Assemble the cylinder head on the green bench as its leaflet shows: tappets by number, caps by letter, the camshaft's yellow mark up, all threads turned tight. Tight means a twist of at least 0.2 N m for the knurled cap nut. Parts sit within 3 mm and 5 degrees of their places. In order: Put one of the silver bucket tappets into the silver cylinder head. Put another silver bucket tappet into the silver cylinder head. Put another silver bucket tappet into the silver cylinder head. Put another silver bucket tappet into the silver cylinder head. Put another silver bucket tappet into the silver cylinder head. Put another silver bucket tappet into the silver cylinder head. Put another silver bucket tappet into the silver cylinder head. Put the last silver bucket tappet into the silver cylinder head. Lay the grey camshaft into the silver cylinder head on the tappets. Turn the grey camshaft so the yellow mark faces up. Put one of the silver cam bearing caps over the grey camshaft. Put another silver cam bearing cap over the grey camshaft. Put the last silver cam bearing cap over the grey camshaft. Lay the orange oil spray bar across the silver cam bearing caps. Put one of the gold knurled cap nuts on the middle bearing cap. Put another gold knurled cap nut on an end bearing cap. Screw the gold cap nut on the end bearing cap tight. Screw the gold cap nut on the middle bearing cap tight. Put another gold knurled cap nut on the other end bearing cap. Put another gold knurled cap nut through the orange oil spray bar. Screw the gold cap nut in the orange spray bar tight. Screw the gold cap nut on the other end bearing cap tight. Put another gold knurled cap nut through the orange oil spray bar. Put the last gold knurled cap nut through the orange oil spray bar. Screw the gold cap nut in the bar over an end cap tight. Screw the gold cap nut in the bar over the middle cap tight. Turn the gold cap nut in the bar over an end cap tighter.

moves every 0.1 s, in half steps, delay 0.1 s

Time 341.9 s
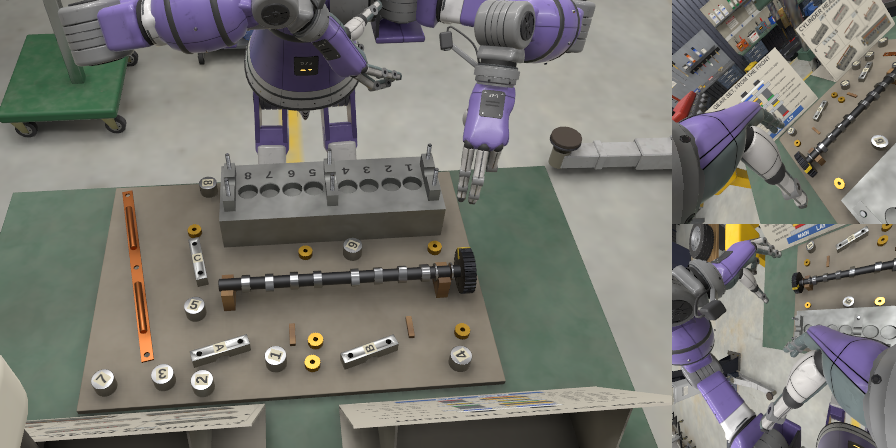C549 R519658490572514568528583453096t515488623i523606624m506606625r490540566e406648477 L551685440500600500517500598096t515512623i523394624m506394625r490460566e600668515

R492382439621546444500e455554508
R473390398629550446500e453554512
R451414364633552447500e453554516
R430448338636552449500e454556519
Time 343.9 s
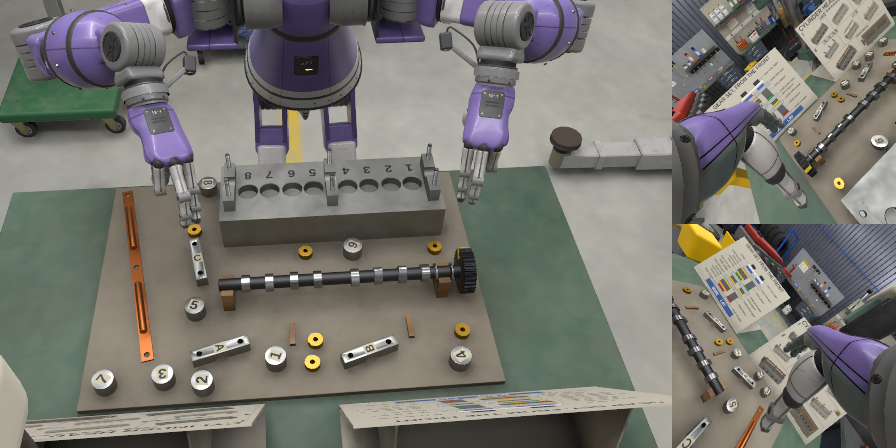C549 R438682422495597478546482413096t515488623i523606624m506606625r490540566e375669495 L551685440500600500517500598096t515512623i523394624m506394625r490460566e600668515

R478512534531520490500
R484508526522514495500
R490504517514510498500
R496502509507504499500
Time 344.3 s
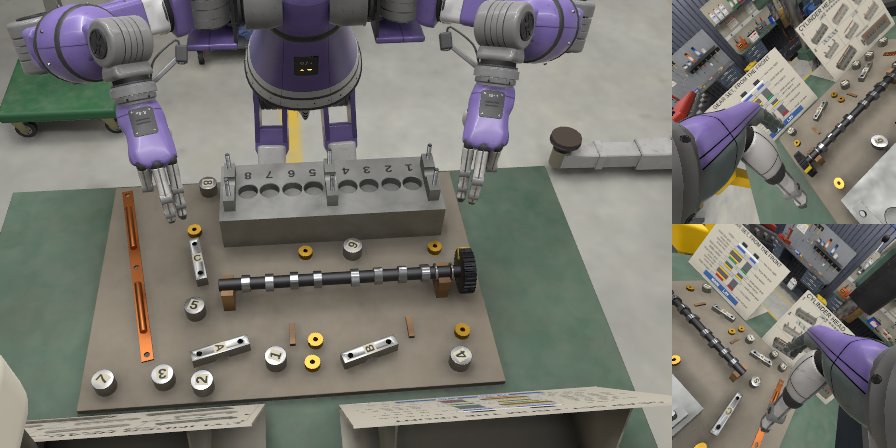C549 R434685429500600498534498406096t515488623i523606624m506606625r490540566e373668497 L551685440500600500517500598096t515512623i523394624m506394625r490460566e600668515

R499500502
hold
hold
R499502497i500498501 L499502497i500502501
R495508487500504500500t500506501i500491501m500494500 L499510487500496500500t500494501i500509501m500506500
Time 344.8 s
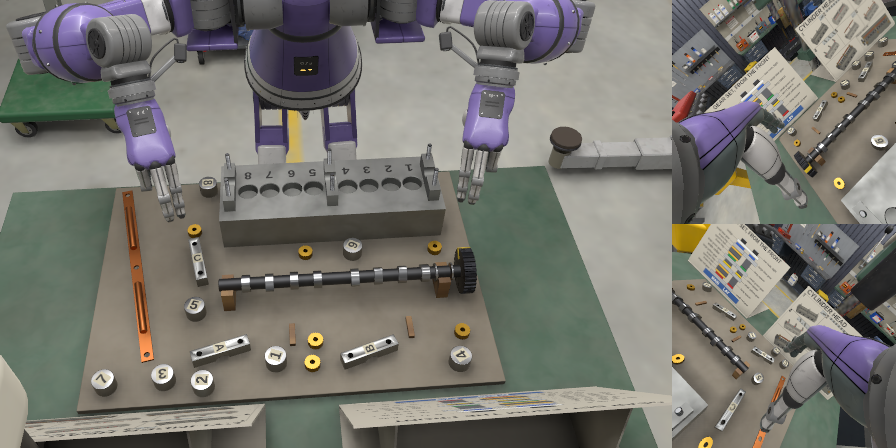C549 R434685430500600500533500406096t515488623i523606624m506606625r490540566e373668497 L551685440500600500517500598096t515512623i523394624m506394625r490460566e600668515

R486518472500510500500t500511501i500486501m500488500 L499520473500494500500t500489501i500514501m500512500
R478532455500516500500t500511501i501488500m500488500 L497532457500490500500t500489501i501512500m500512500
R471542441500518500500t500512500i501490500m500488500 L498540445500488500500t500488500i501510500m500512500
R468548433500520500500t500512500i500489500m500488500 L498546436499486497500t500488500i500511500m500512500
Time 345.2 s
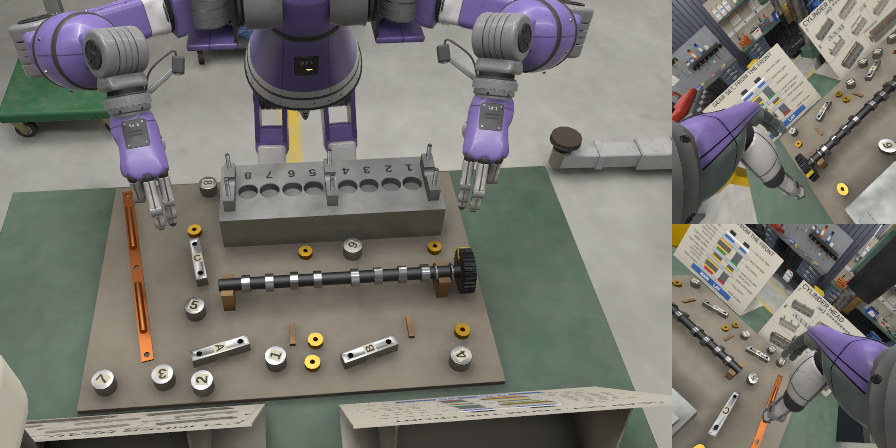C549 R431688425500600500527500404081t515498624i523592626m506596625r490540566e374669496 L551688435500600500513500599081t515502624i523408626m506404625r490460566e599669512

R464550427499522502500t500512500i500488500m500488500 L498550431498484499500t500488500i500512500m500512500
R464552427499524502500t500513500i500490500m500488500 L497552429498482499500t500487500i500510500m500512500
R464552427497524501500t500505500i500499500m500498500 L497554429500482500500t500491500i500502500m500503500r500500499e465512456
R464550427498524499500t501515498i499494499m500494498r500500497 L497552429498484499500t500501500i500502500m500501500r501500500e464510458
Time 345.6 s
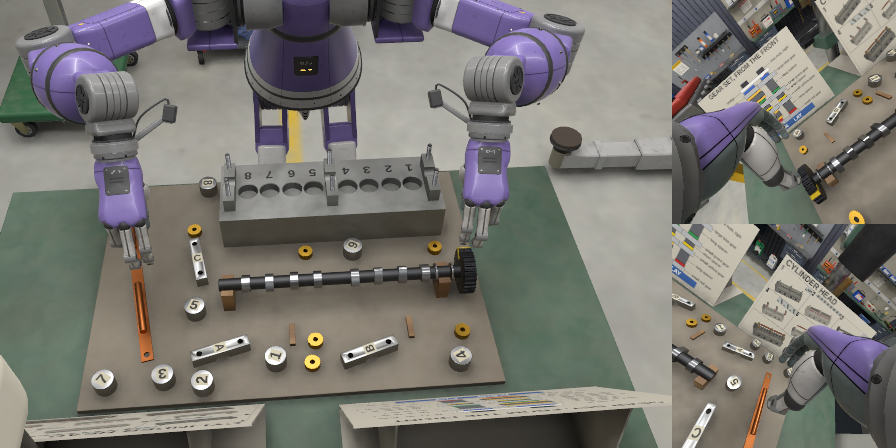C549 R425698411500600501512501401052t515512624i524579626m506581625r490540566e378672491 L550698421500600500502500600053t515488624i524422626m506419625r490460566e593672504

R464550427498524499500t500501500i500499500m500497500r500500499e528510471 L497550429498484499500t500499500m500503500r501500500
R464550427497524501500t500505500i500495500m500496500 L497552429498482499500t501491499i499507499m500507499r500500499
R465548426497524501500t499496501i500501500m501500501r500500502 L497552429498482499500t500498500i500501500m500502500r499500500
R465552426499524502500i500501500r500500501 L497554429498484499500t500494499i500503499m500503499
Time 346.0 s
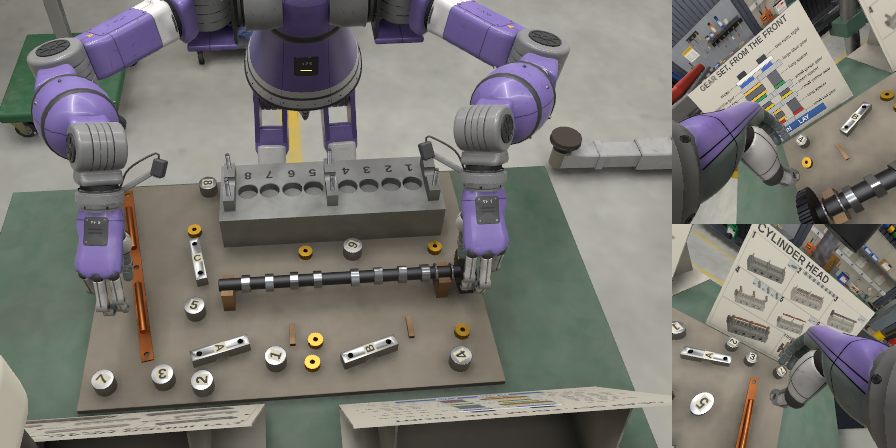C549 R418709396500600501495501400041t515519624i524575625m506576625r490540565e384675485 L550709406500600501490499600044t515483624i524424625m506424625r491460566e585675495

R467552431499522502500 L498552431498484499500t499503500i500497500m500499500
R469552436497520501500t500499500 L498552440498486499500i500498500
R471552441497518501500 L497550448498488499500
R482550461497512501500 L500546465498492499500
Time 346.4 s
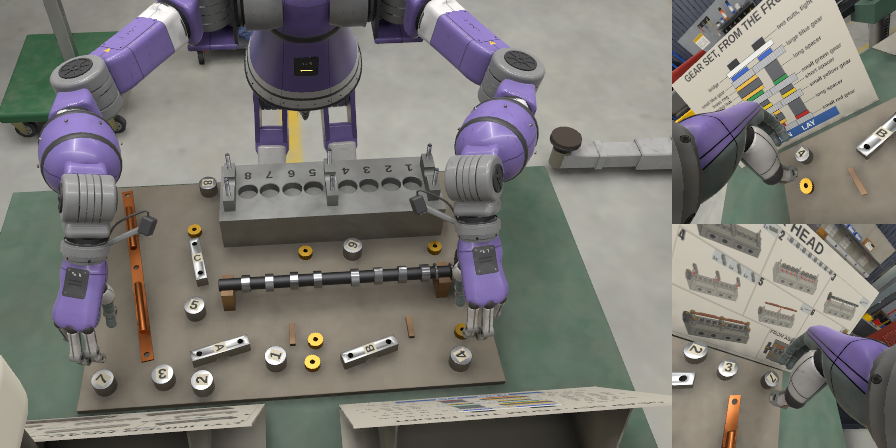C549 R411719381500600501479501402044t515518625i524576625m507577625r490540566e395678477 L549720392500600501479499598042t515481624i523424625m506425625r490460566e573679486

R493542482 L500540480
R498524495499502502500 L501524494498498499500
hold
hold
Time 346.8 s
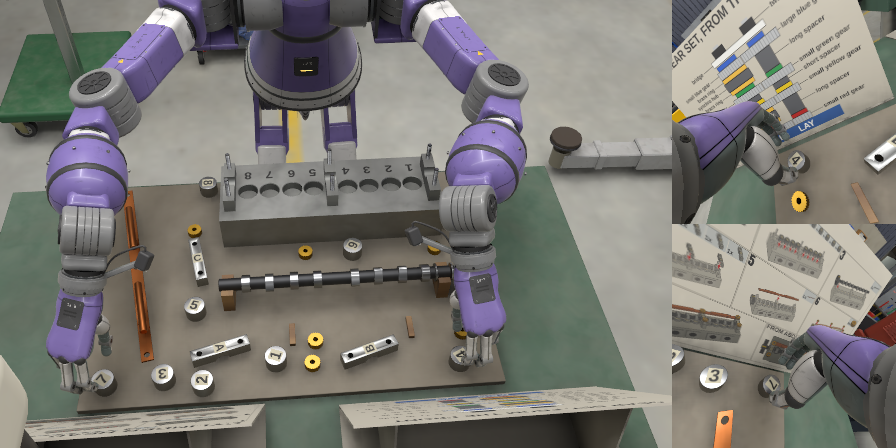C549 R408728376500600500474500403044t515517625i524576625m507577625r490540566e402681474 L549728387501600501476500597043t515482624i523424625m506424625r490460566e567682483

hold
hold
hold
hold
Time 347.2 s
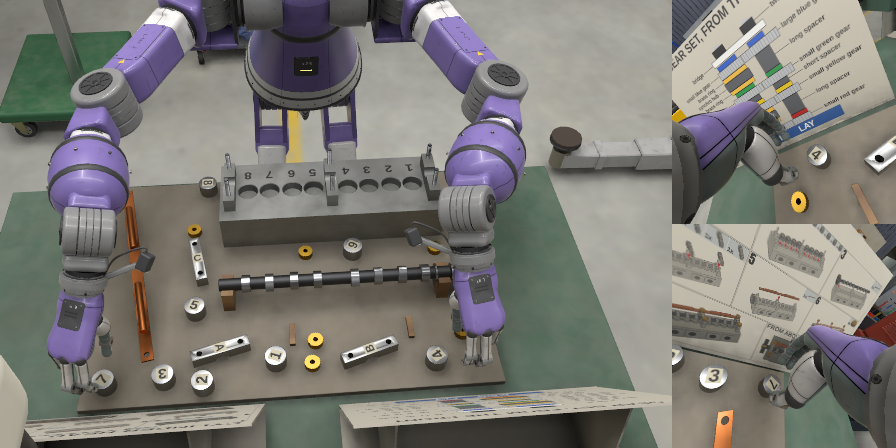C549 R408728376500600500474500404044t515517625i524576625m507577625r490540566e402681473 L549728387501600500475500597043t515482624i523424625m506424625r490460566e567682483

R498512499498500499500 L496490500
R496524500 L488480501
R496534500 L473482501499500502500e493484495
R496534498 L462494501
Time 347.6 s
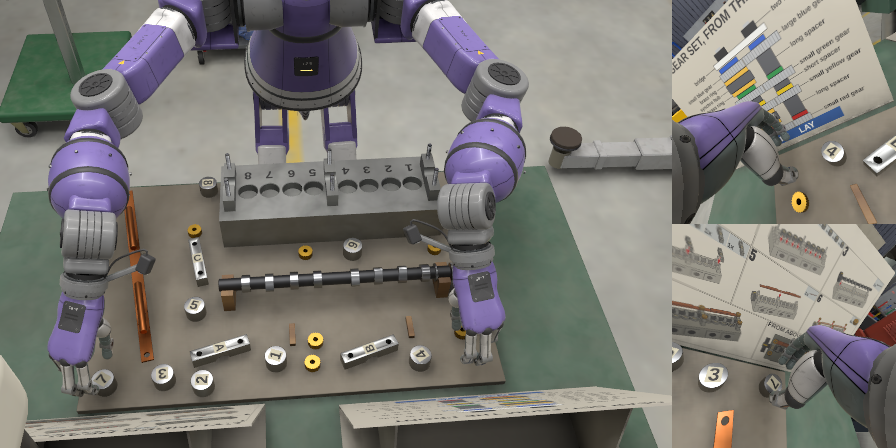C549 R408730376500600500474500404044t515517625i524576625m507577625r490540566e402683474 L548726387501600500475500597043t515482624i523424625m506424625r490460566e567682483

R498530499 L470510500
R500524500 L485522500
R502514501 L497518501
hold
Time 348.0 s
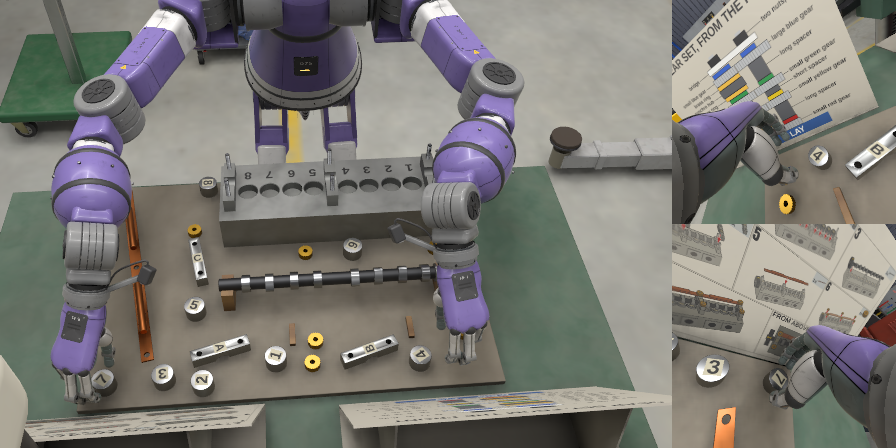C549 R407736376500600500474500404044t515517625i524576625m507577625r490540566e403685474 L543727387500600500475500597043t515482624i523424625m506424625r490460566e565681482

hold
Rt500503500i500497500m500497500
Rt500509500i500492500m500491500
Rt500503500i500499500m500499500
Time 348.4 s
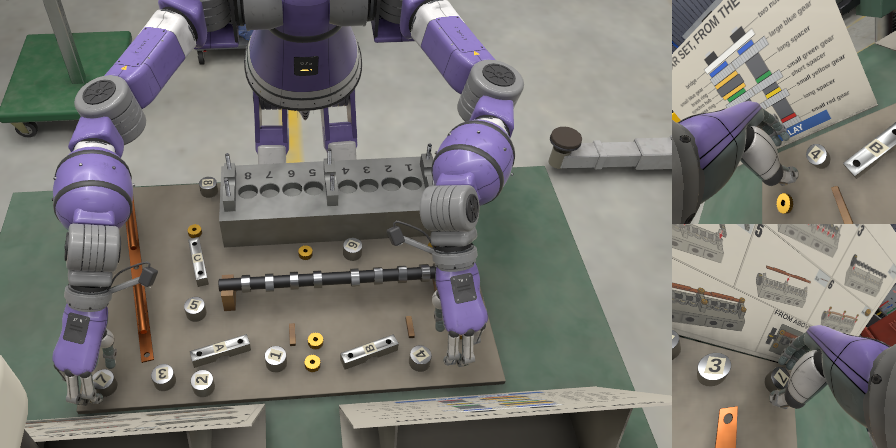C549 R408737376500600500474500404041t515519625i524575625m507575625r490540566e403686474 L542728388500600500475500597043t515482624i523424625m506424625r490460566e565682482

Rt501510498i500496499m499496499r500500499
Rt502518495i499491498m499492497r500500497
Rt502523493i499487497m499488496
R500496500m500490497r500500497
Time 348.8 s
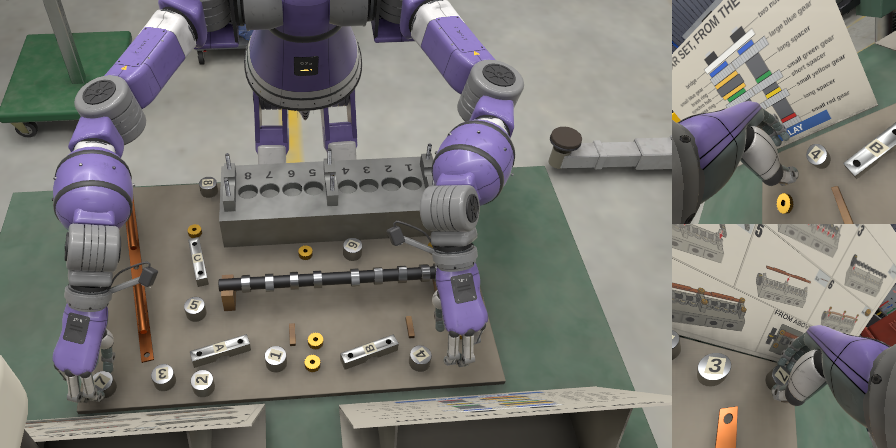C549 R408737376500600500474500404028t515527623i524570625m506570625r490540564e403686474 L542728388500600500475500597043t515482624i523424625m506424625r490460566e565682482

R500482500r500500497
R504462506500502500500
R520450529500504500500r500500497e459474519
R537448556500506500500
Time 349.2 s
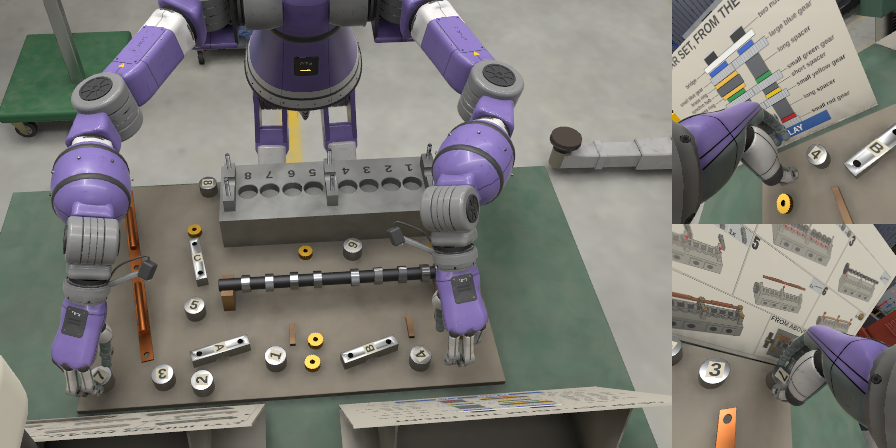C549 R408732376500600499473499404027t515527623i524570625m506569625r490540561e402684474 L542728388500600500475500597043t515482624i523424625m506424625r490460566e565682482

R549454577501508498500r500501497
R557460584501510498500
R561464588501510498500
R561466588502510501500r500501498
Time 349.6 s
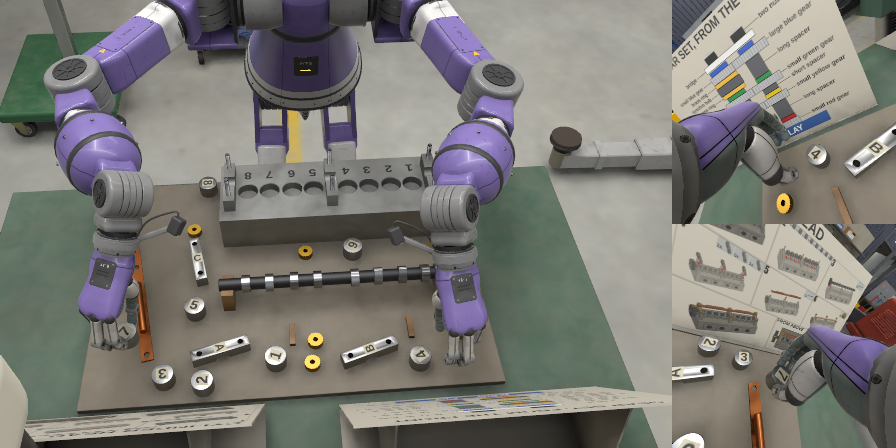C549 R419723392500600499467499406027t515527623i524570625m506569625r490541558e390680481 L542728388500600500475500597043t515482624i523424625m506424625r490460566e565682482

R561464588502510501500
R560464586503510499500e490482509
R561464588503510499500e494480504
R562464591503510499500e501482498
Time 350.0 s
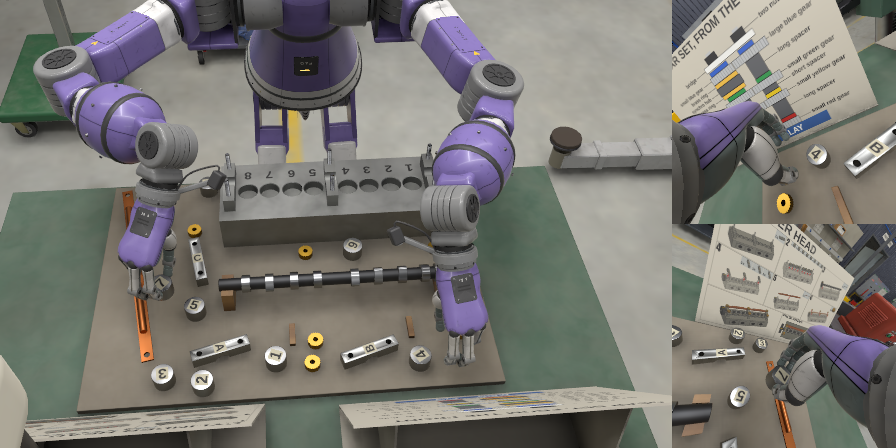C549 R431716410500600498460498408027t515527623i524570625m506569625r490542556e385678485 L542728388500600500475500597043t515482624i523424625m506424625r490460566e565682482

R561468590503510499500e510488491
R562462587503510499500e517484486
R562466587503508499500e523470482
R563466589502508501500e529450480
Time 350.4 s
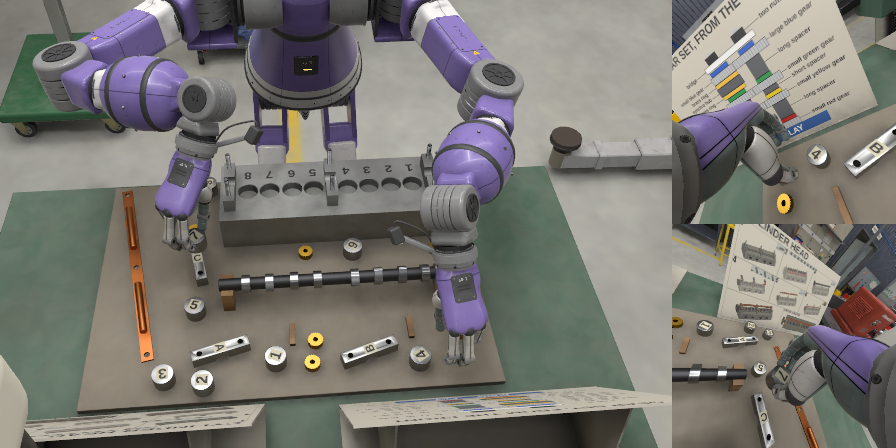C549 R443708429500600498454499411027t515527623i524570625m506569625r490542556e386675484 L542728388500600500475500597043t515482624i523424625m506424625r490460566e565682482

R563464589502510501500e536432479
R563466589502510501500e544418480
R562482591503510499500e552418481 Le502498501
R561500588503510499500e559422485
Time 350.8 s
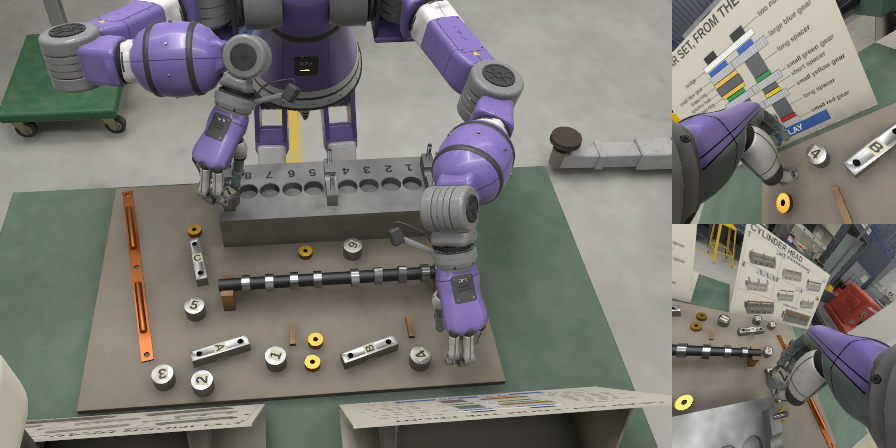C549 R455702447500600498448498414027t515527623i524570625m506569625r490542556e393662480 L542728388500600500475500597043t515482624i523424625m506424625r490460566e565682482

R560528588504510500500e571430483
R555544579502508501500e582438484
R539556555502506501500e568452489
R520558529e546468494
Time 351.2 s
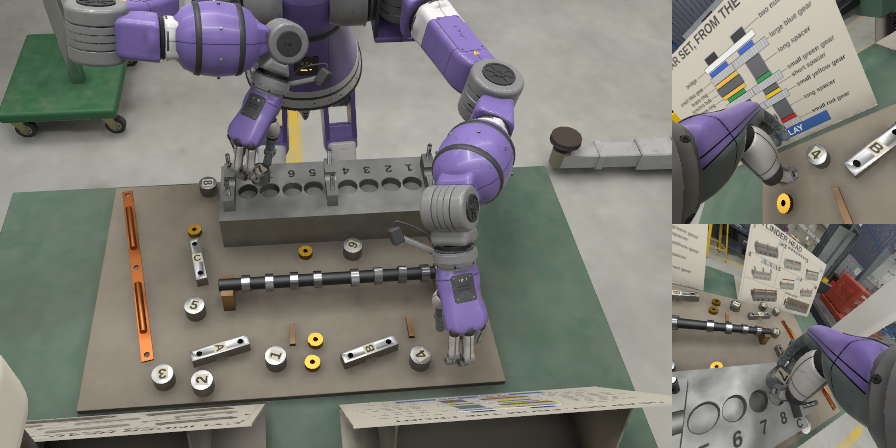C549 R467708464500600498443498418027t515527623i524570625m506569625r490542556e406648477 L542728388500600500475500597043t515482624i523424625m506424625r490460566e565681482

R506542511503502499500e523486497
R500524504
hold
hold
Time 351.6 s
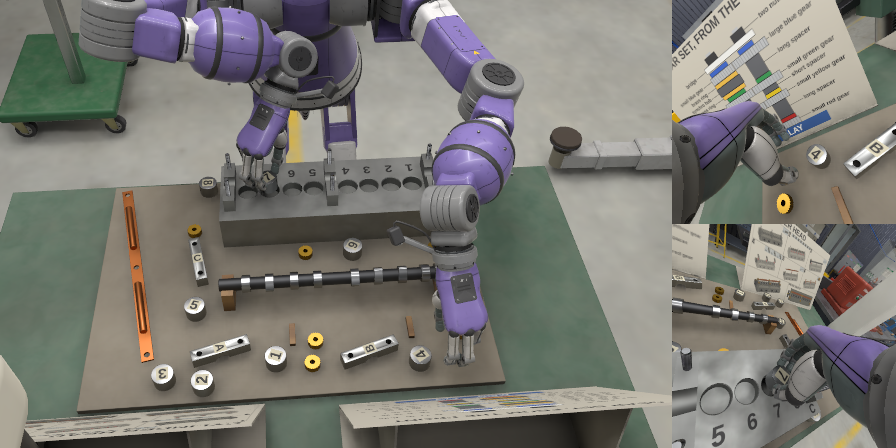C549 R468716466500600499442499419027t515527623i524570625m506569625r490542556e413644476 L542728388500600500475500597043t515482624i523424625m506424625r490460566e565681482

hold
R502502501 L494486499
R503508503 L485476500
R502516505 L463478499
R501522503 L448494499
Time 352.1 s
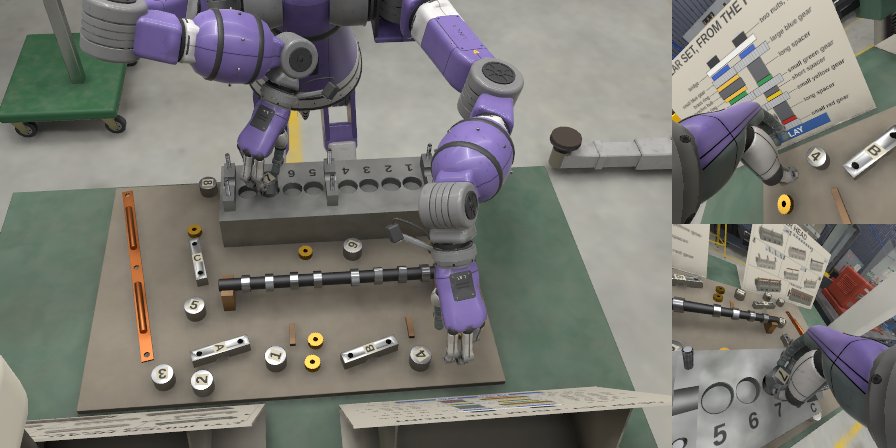C549 R468717467500600499442500419027t515527623i524570625m506569625r490542556e413645475 L541726387500600500475500597043t515482624i523424625m506424625r490460566e564680481

R500524500 L457512498
R500524500t502514496i498491498m500493498r500501500 L480524500
Rt501505499i499497499m500498499 L497522501
R502504501t500499500i500501500m500501500r500499500
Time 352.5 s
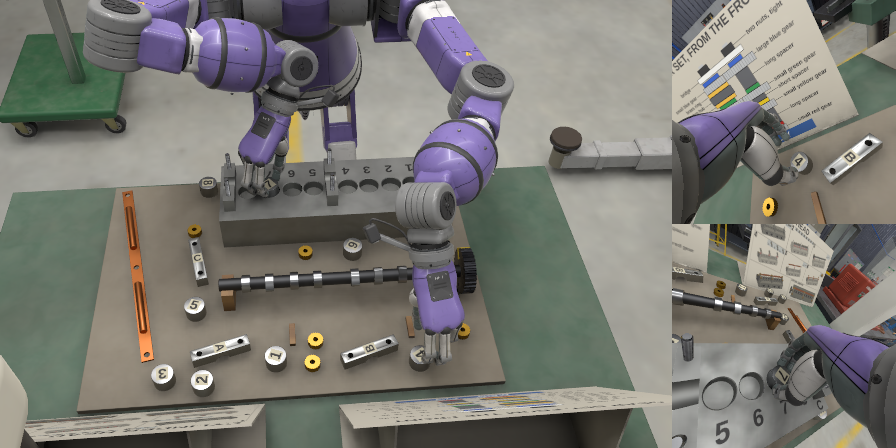C549 R468721467500600500442500419027t515527623i524570625m506570625r490542556e415648474 L533727387500600500475500597043t515482624i523424625m506424625r490460566e560681480

Rt500499500r500499500
Rt500498500i500502500m500502500
Rt500498500i500502500m500502500
Ri500502500m500502500
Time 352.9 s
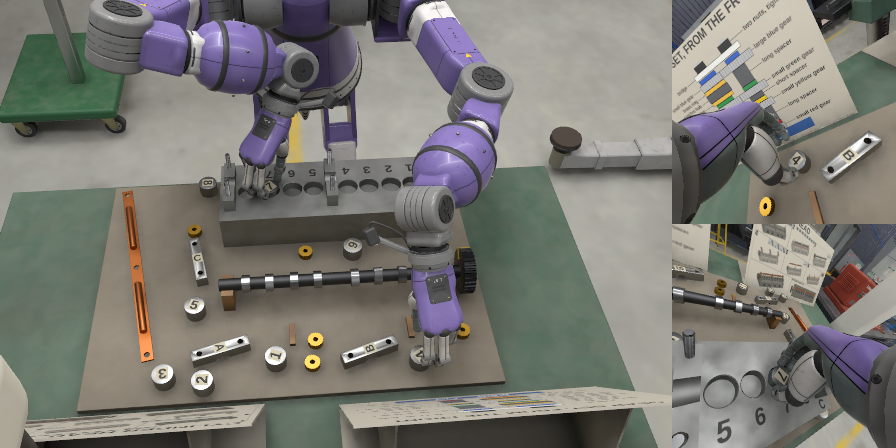C549 R469722467500600499442500419031t515525624i524572625m506571625r490542556e415648473 L533728387500600500475500597043t515482624i523424625m506424625r490460566e560682480

Rt500497500m500501500r500500502
R500498500t500495500i500502500m500502500r500499505
R498482499t500494500i500502500m500503500r500498506
R497464492500498500500i500502500r500498506
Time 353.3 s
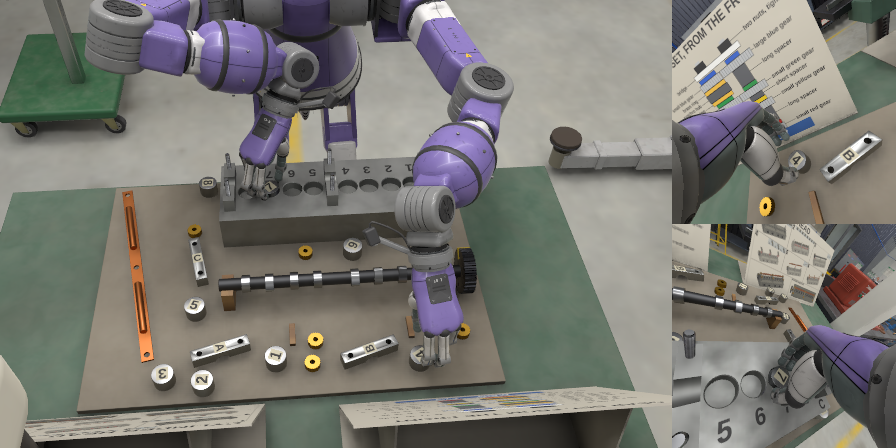C549 R469721467500600499442500419038t515521624i524575625m506574625r490541559e415648473 L533728387500600500475500597043t515482624i523424625m506424625r490460566e560682480

R484458467500488500500r500499505
R468464440500478500500t500499501
R455480419500472500500r500501502e416504537 L498500499
R452500411500468500500e421518535
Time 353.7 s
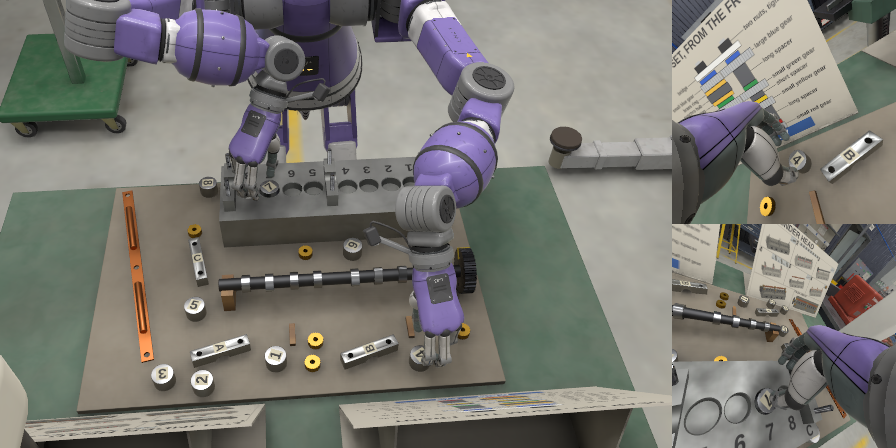C549 R464714459500600500451500413044t515517624i524576625m506576625r490540565e406646478 L534728387500600500475500597043t515482624i523424625m506424625r490460566e560682480

R449512407500466500500e425526535
R449518407500466500500
R449520407500466500500
R451522408498468499500
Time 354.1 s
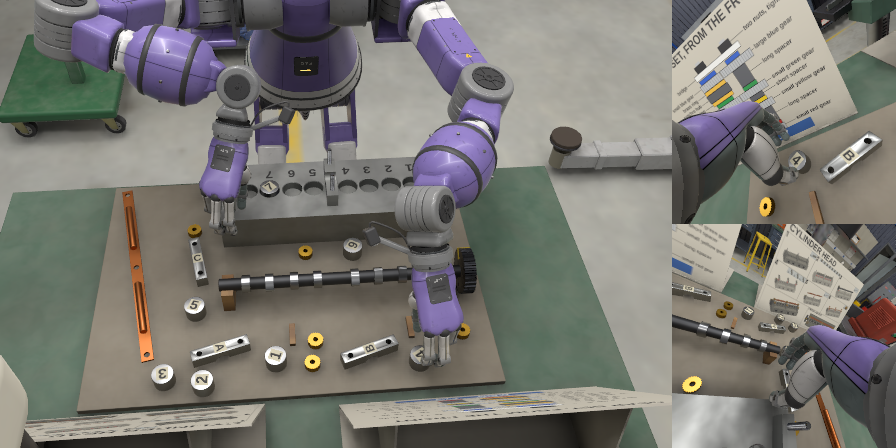C549 R454716439500600501473501404044t515517625i524576625m506576625r490541566e391650484 L533728387500600500475500597043t515482624i523424625m506424625r490460566e560682480

R451524408498468499500
R451524408498466499500e477526512
R454526412498466499500e489518504
R456530417498470499500
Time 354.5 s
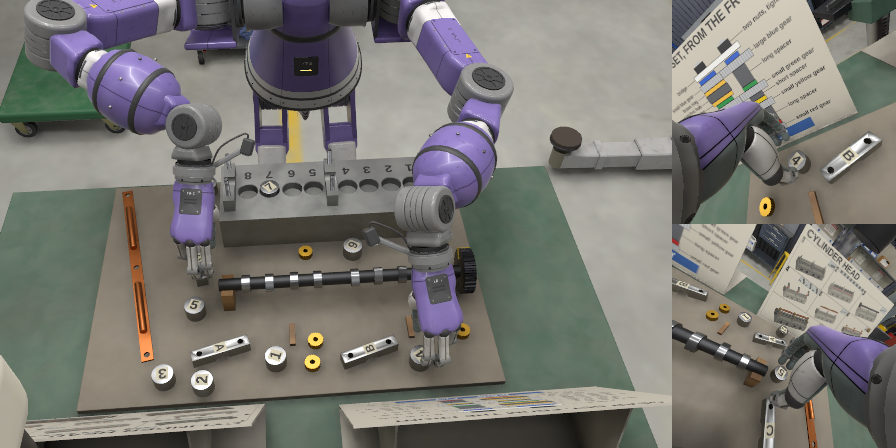C549 R444720420500600501496501400043t515517625i524576625m506576625r490541566e384657488 L533728387500600500475500597043t515482624i523424625m506424625r490460566e560682480

R472536446498480499500
R487540475
R499530493
hold
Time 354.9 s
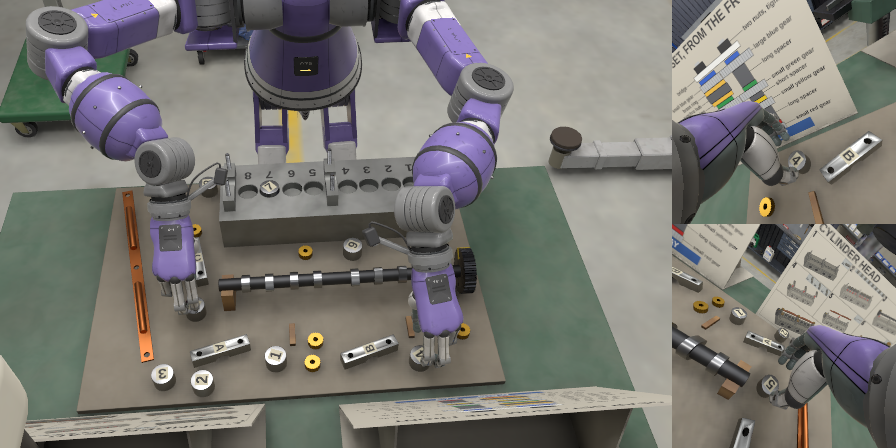C549 R439728411500600500508500400043t515517625i524576625m506576625r490541566e384661487 L533728387500600500475500597043t515482624i523424625m506424625r490460566e560682480

R502502501500500500500
hold
hold
L500512500
L501524498
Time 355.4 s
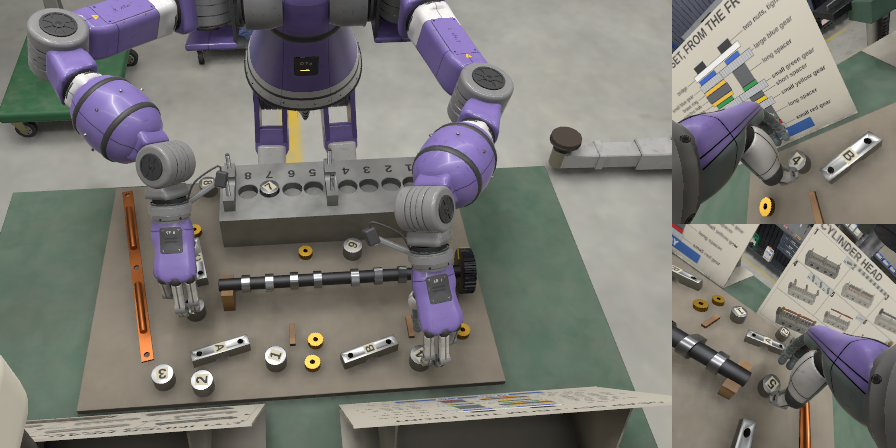C549 R439728411500600500508500400043t515517625i524576625m506576625r490541566e384662486 L533728387500600500475500597043t515482624i523424625m506424625r490460566e560682480

L501532498
L500534500
L500530500
L500524500
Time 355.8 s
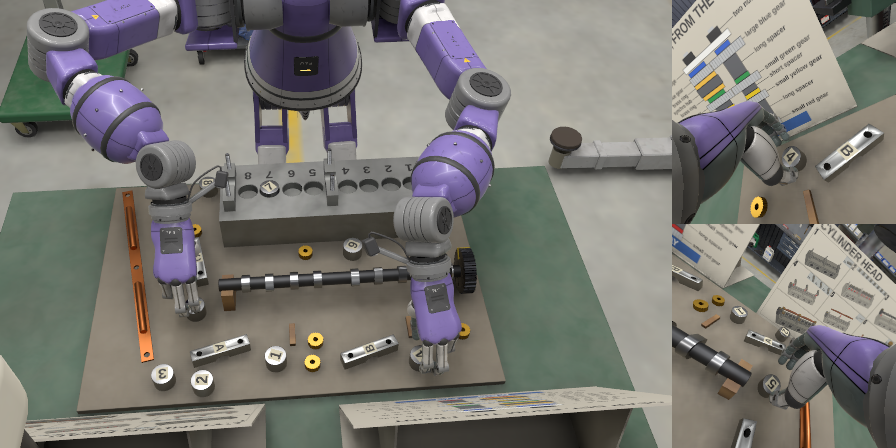C549 R439728411500600500508500400043t515517625i524576625m506576625r490541566e384662486 L533735387500600500475500597043t515482624i523424625m506424625r490460566e560685480

L500514500
hold
hold
Lt500497500i500502500m500502500
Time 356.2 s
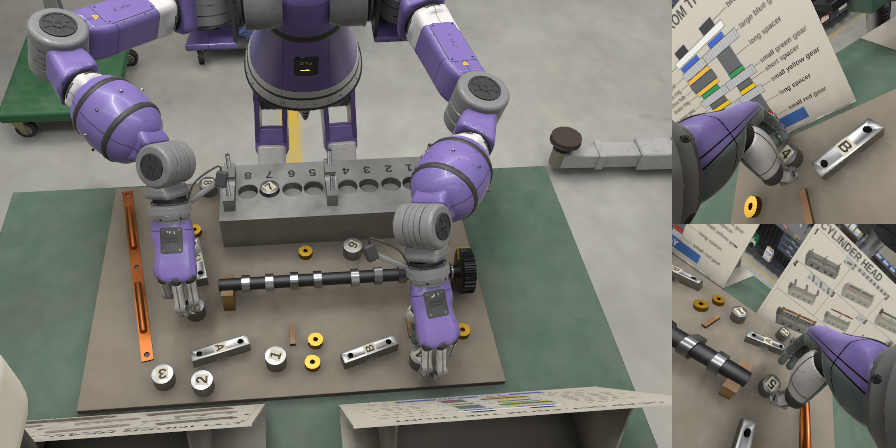C549 R439728411500600500508500400043t515517625i524576625m506576625r490541566e384662486 L533737387500600500475500597043t515482624i523424625m506424625r490460566e559687480

Lt500492500i500508500m500508500
Lt500499500i500502500m500502500
Lt501494500i500503500m500502500r500500499
Lt501486497i499505499m500504498r500500497
Lt502477494i499511498m500510497
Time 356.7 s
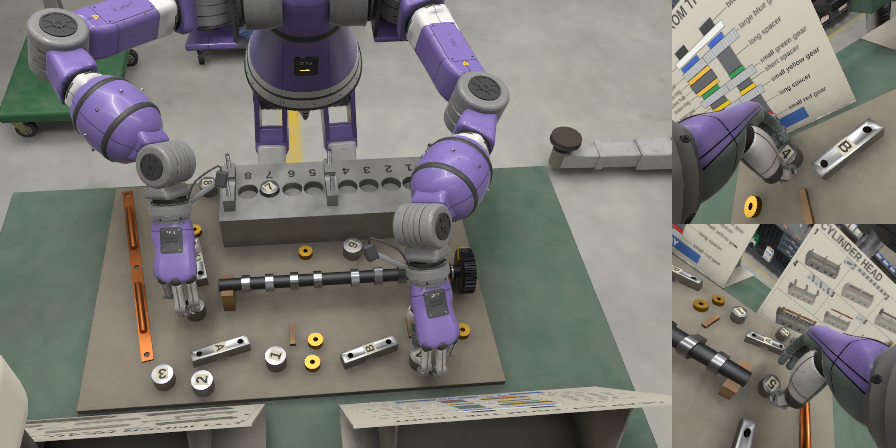C549 R439728411500600500508500400043t515517625i524576625m506576625r490541566e384662486 L533737387500600500475500597035t515478624i524428625m506428625r490460566e559686480

Lm500509497r500500497
Lt502482495i499512497m500510498r500500497
L500496500i499512497
L499482502t502481494r500499497
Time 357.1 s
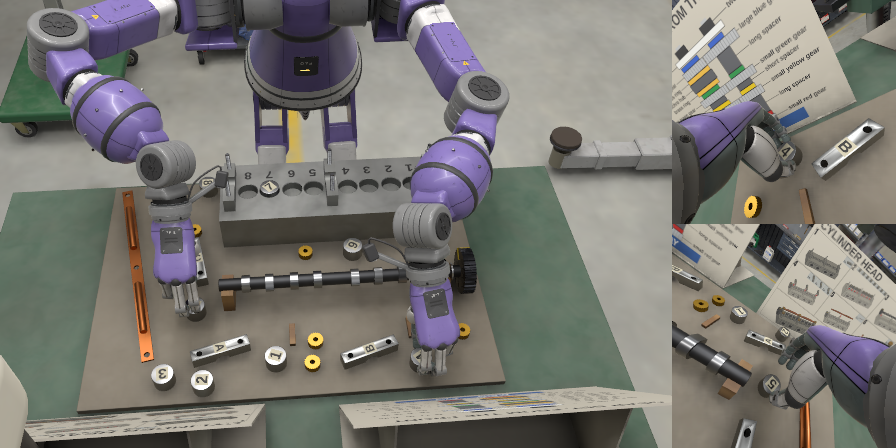C549 R439728411500600500508500400043t515517625i524576625m506576625r490541566e384662486 L534737387500600500475500597027t515473623i524430625m506431624r490460562e559686480

L498462505m500509497r500499497
L489448530
L481442557502500501500r500499497e547472517
L473446580e557474525
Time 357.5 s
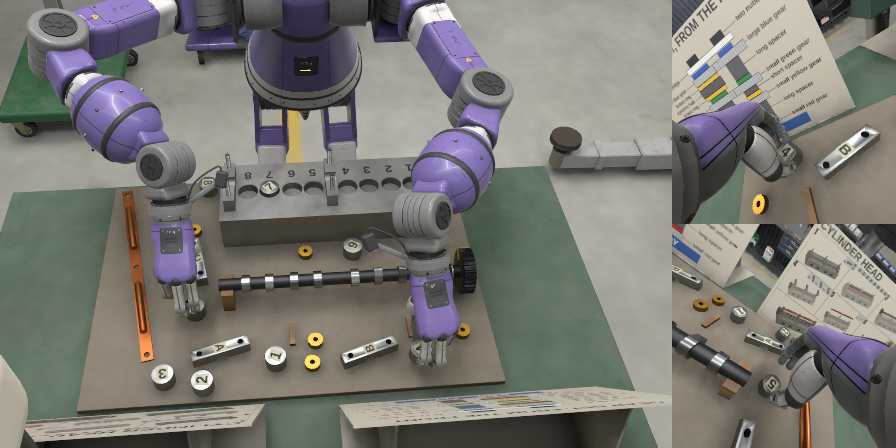C549 R439728410500600500508500400043t515517625i524576625m506576625r490541566e384662486 L532731389500600500475500597027t515473623i524430625m506432625r490459558e562684481

L469454594e552478525
L468460597
L467462599
L464468600r500499500
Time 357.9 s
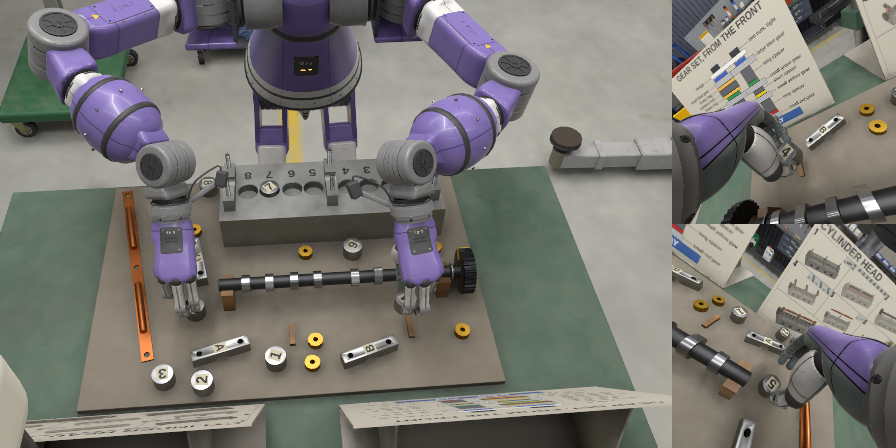C549 R439728411500600500508500400043t515517625i524576625m506576625r490541566e384662486 L526721407500600499475500597027t516473623i524430625m506432625r490458556e573680486

L465474603e522488514
L465480605e518486513
L465482605503500499500e510488507
L464482606e503490503
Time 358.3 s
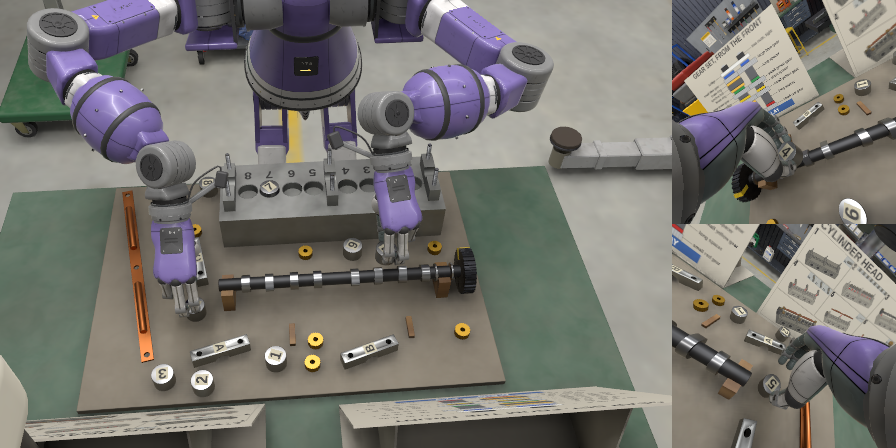C549 R439728411500600500508500400043t515517625i524576625m506576625r490541566e384662486 L519715428500600499475500597027t516473624i524430625m506432625r490457556e579678490

L464482606e495490498
L464480602e490472493
L464482602e489452491
L463484604e478424490
